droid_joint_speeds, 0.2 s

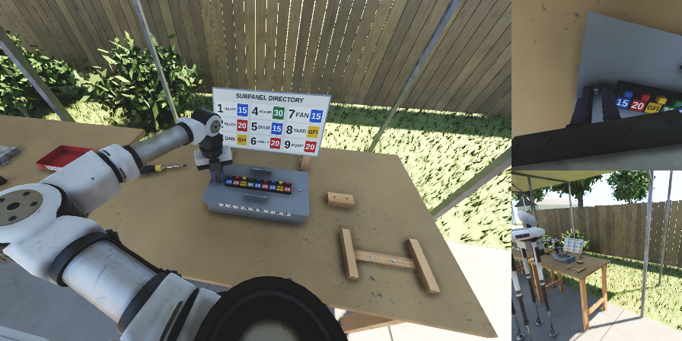R joints -82 102 92 108 80 84 -51, 664 226 90, 0 0 -100, 44 -90 0, 15. Torso joints 642. Base. Head 10 46. Camera 249 14 585, 69 12 -72, 18 -98 0

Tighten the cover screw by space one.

[0.01, 0.14, 0.10, 0.01, -0.10, -0.14, -2.24, 0.87, -0.001, 0.000, 0.000, 0.00, 0.00, 0.00]
